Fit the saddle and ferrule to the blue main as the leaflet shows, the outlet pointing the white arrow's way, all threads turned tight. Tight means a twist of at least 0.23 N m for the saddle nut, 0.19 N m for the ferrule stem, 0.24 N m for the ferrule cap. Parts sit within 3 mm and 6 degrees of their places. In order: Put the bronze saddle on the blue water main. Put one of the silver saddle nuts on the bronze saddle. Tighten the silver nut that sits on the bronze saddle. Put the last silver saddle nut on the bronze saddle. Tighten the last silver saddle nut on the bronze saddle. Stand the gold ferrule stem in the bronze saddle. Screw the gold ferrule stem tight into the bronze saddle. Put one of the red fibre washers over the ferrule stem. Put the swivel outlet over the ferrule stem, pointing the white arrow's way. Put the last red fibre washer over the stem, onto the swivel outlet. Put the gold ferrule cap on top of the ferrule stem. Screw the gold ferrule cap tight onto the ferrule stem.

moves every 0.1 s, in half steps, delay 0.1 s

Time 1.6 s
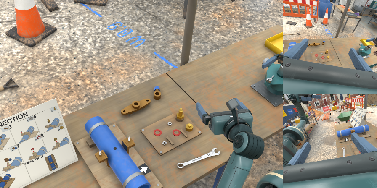C545 R633730504419510442443504582110e707789509 L561700438482530594598502518110e546739341

hold
R500504502500502498500
R502510504502508494500
R507524508503516488500
R509538511503526480500
R513552517502538470500
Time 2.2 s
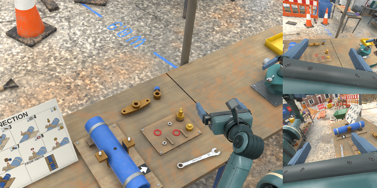C545 R634736505414518453454508588110e714789509 L561700438482530594598502518110e546739341

R520566521501548462500
R524576524501554458500
R526578526499556456500e568480493
R524568522495550462500
R519556517494540468500
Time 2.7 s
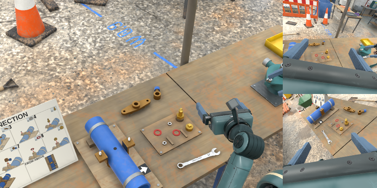C545 R640755511415552495505517598110e733786507 L561700438482530594598502518110e546739341

R515538511494528478500
R511522507497518486500
R506512504499510492500
hold
hold
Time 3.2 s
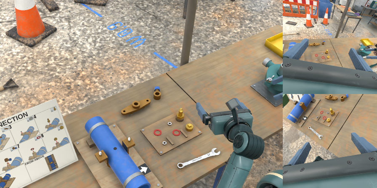C545 R642761513422562507523518596110e736783507 L561700438482530594598502518110e546739341

hold
B500501500
B501503500
B503506500
B504509501
B505513501
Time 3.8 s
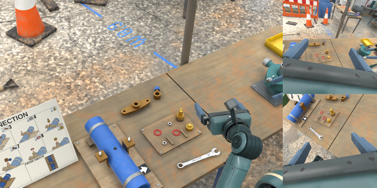C545 R640761513422562507523518596110e733783507 L558700437482530594598502518110e544739341

R500500500 B506516501
B507518500
B507520501
B508523501
B510526501
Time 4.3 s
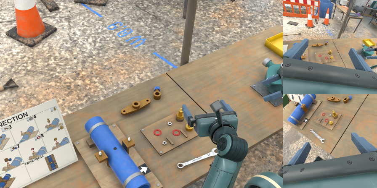C545 R629761511422562507522518596110e722783505 L547700435482530594598502518110e533739338

B511528501
B512530501
B512532501
B513534502
B513535502
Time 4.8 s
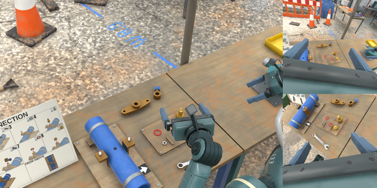C545 R610761507422562506522518596110e703783502 L529700431482530594598502519110e515739334

B513536502
B514537501
B514537501
B515538502
B515539502
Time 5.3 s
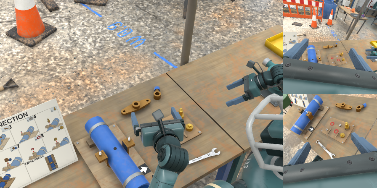C545 R588761503422562506521518596110e681783498 L507700426481530594598502519110e494739329

B515539502
B514539501
B514538501
B514537502
B514536502
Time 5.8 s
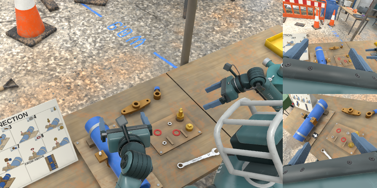C545 R564761498422562505521518596110e658783494 L484700421480530593598502520110e472739324

B514535502
B513534501
B512532501
B511530501
B511528501
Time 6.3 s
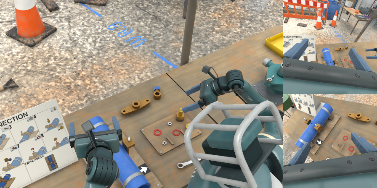C545 R544761495422562505520518596110e638783491 L465700417480530593598502521110e453739320

B510526501
B509524501
B508521501
B507518501
B506515501
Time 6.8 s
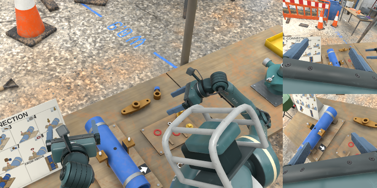C545 R531761492422562505520518596110e624783488 L451700414480530593598502521110e440739317

B505512501
B503510500
B502507500
B501504500
hold
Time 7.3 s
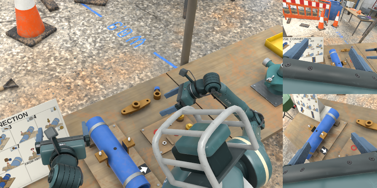C545 R526761490422562505520518596110e619783487 L446700412479530593598502521110e435739315

hold
R500500500
hold
hold
R497508508500502498460
R493518519502506496460
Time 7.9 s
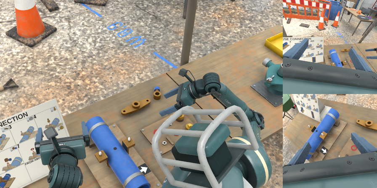C545 R526761491422562505520518596110e619783487 L446700412479530593598502521110e435739315

R484534535501510492460
R478550554501514490460
R471564570503518486463
R468576581503522484500
R464580587503526482500
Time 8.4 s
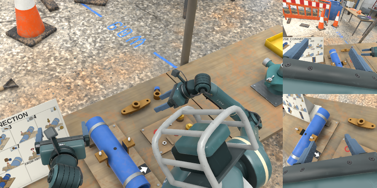C545 R520774505430569515534514593069e614785488 L446700412479530593598502521110e435739315

R464582589501526482500
R464582589501524482500
R466582589501524482500
R466578585501526482500
R468576582501524484500
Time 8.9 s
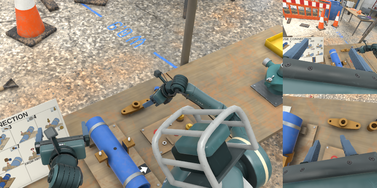C545 R510797529448580529556506583054e599787490 L446700412479530593598502521110e435739315

R471568570499520486500
R476556556499516490500
R482540535502510494500
R487526519
R493512509
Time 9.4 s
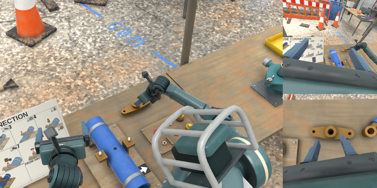C545 R503813544461585535567500574054e588786490 L446700413479530593598502521110e435739315

hold
hold
hold
R496510506
R489524513
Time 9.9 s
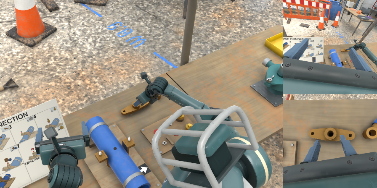C545 R502814545461585536567500574054e587787490 L446700412479530593598502521110e435739315

R481536517
R479542520
R481538517
R487528513500500500500
R494516506
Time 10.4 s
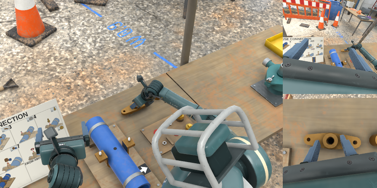C545 R498824550461585535567500574054e581787488 L446700412479530593598502521110e435739315

hold
R500500500
hold
R500500500500500500460
R500500500500500500460
R500500500500500500460
R500500500500500500460
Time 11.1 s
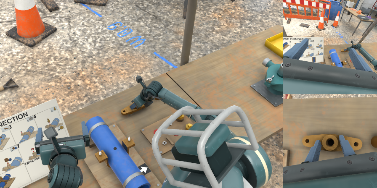C545 R497825550461585536567500574041e580787488 L446700412479530593598502521110e435739315

R500500500500500500461
hold
R500498500
R500488500
R500472498
R498446496
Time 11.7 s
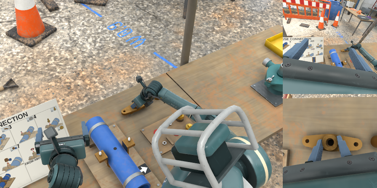C545 R498823550462585535567500574039e580787489 L446700413479530593598502521110e435739315

R497430486e499484508
R493430462
R487440437
R482442413
R481440401
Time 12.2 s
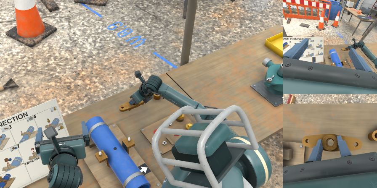C545 R495807537461585536568500574039e581785490 L446700413479530593598502521110e435739315

R479436395
R479436395
R478436393
R478436393e475460510
R479436395e475436518
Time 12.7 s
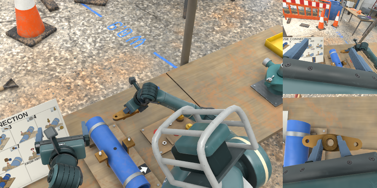C545 R489790508462585536567500574039e576780490 L446700413479530593598502521110e435739315

R481436395e473422518
R480436393e469408514
R481438397e464396507
R481444399e464396499
R481460407e463408489
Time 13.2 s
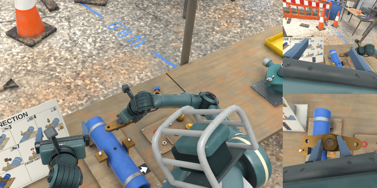C545 R484774480462585536567499574039e567756493 L446700413479530593598502521110e435739315

R484494419e463454485
R487530433e463498483
R490556449e473524488
R493564460
R496552476
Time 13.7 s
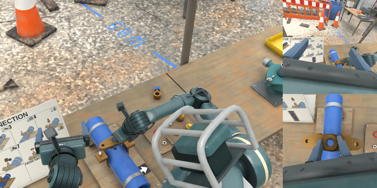C545 R481783463462585536567499574039e559754489 L446700413479530593598502521110e435739315

R499532488
R500512496
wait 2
R502496500
hold
R498500506
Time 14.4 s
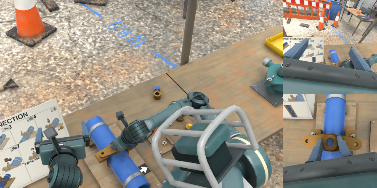C545 R481788462462585535567499574039e558757489 L446700413479530593598502521110e435739315

R493502513498500500500
R489504519496500498500
R487504521496500498500
R489504519496502500500
R493502515
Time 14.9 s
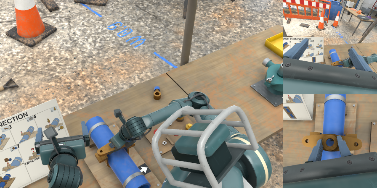C545 R478790466463587533567501574039e559758489 L446700413479530593598502521110e435739315

hold
R500496502500500500500
hold
hold
R502498498
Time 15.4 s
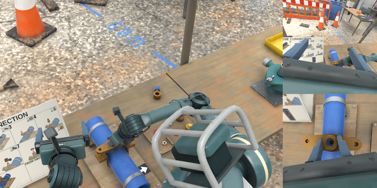C545 R477791468463587532568502573039e560758489 L446700413479530593598502521110e435739315

R502502498
R500506498
R500506498
R500506498498498500500
R502506498
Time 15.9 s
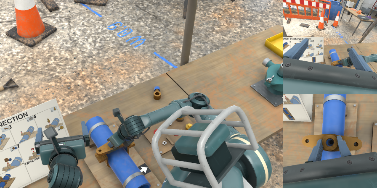C545 R477793467463587531567502574039e560760489 L446700413479530593598502521110e435739315

R502506500500500500500
R502506500
R500506500
R500508500
R500512498
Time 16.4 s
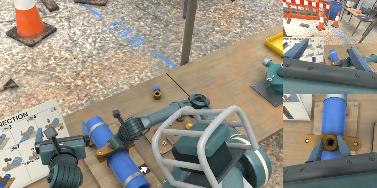C545 R477795467464587532567501574039e560760489 L446700412479530593598502521110e435739315

R500514500
R500498500498500500500
hold
hold
hold
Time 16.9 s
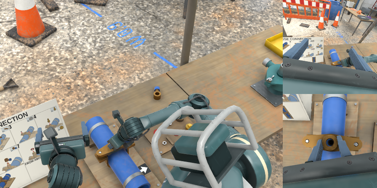C545 R477795467464588532567501574039e560761489 L446700413479530593598502521110e435739315

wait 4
R502496498
R502500498
R502504500
R502506500
R502506498
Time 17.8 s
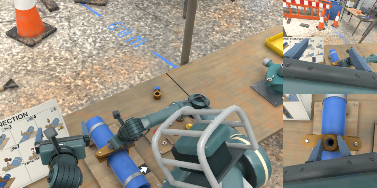C545 R477796467463587532567502574039e560761489 L446700413479530593598502521110e435739315

R502506498
R502506500
R502504500498500500500
R502504500
hold
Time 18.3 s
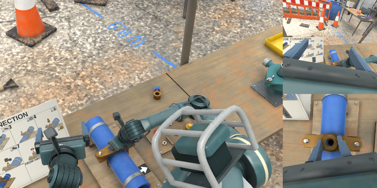C545 R477797467463587532567501574039e560762489 L446700412479530593598502521110e435739315

hold
R500496500500500500500
hold
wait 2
R502496500500500500512
R500500500
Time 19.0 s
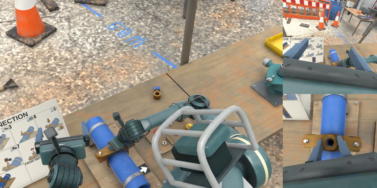C545 R477797467463587532567501574039e560762489 L446700413479530593598502521110e435739315

hold
hold
hold
R500496500
R502488498498500500500
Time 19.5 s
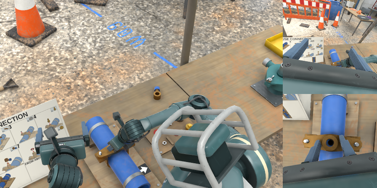C545 R477797467463587532567501574051e560762489 L446700412479530593598502521110e435739315

R502470498
R502450502
R512450505498494498500
R527468512496486494500
R546484523493476490500
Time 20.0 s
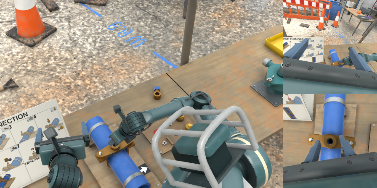C545 R480787469463589528564502577051e563757491 L446700412479530593598502521110e435739315

R560492530493468486476
R575508537493460482500
R585530542494452476500
R589550544496448474500
R589564544498446474500
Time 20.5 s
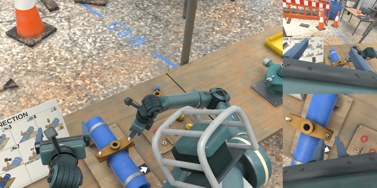C545 R501792479472596510528498596027e585760497 L446700412480530593598502521110e435739315

R587570542498448474500
R587572544500448472500
R581566542500450474500
R575560537498454476500
R562552532499462482500
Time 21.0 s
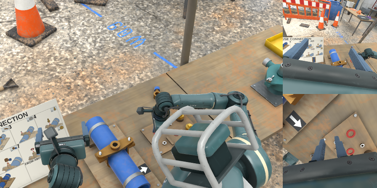C545 R524810490493600500480499598027e602765497 L446700412479530593598502521110e435739315

R548546527501470486500
R531536516501482490500
R515530507500492496500
R504520502
hold
